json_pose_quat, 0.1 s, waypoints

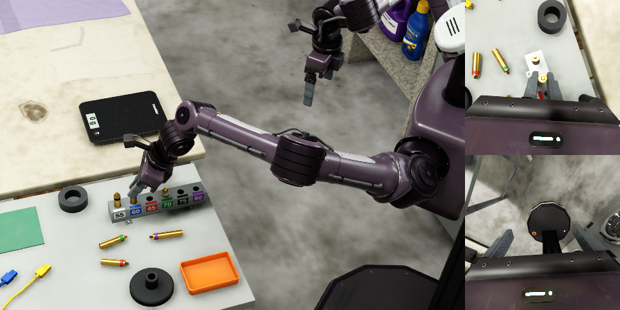R 373 46 273, 0 0 -100, 0 -100 0, 110. L 662 419 82, 44 20 -88, 42 -91 0, 15. Camera -92 1462 1450, 31 -65 -70, -87 -48 6
{"right": {"position": [0.373, 0.046, 0.273], "rotation": [0.001, 1.000, 0.000, -0.001], "gripper": 0.110}, "left": {"position": [0.662, 0.419, 0.082], "rotation": [0.055, -0.946, -0.210, -0.243], "gripper": 0.015}}

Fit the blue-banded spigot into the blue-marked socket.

{"right": {"position": [0.373, 0.045, 0.273], "rotation": [0.001, 1.000, 0.000, 0.000]}, "left": {"position": [0.662, 0.419, 0.065], "rotation": [0.053, -0.946, -0.210, -0.242], "gripper": 0.000}}
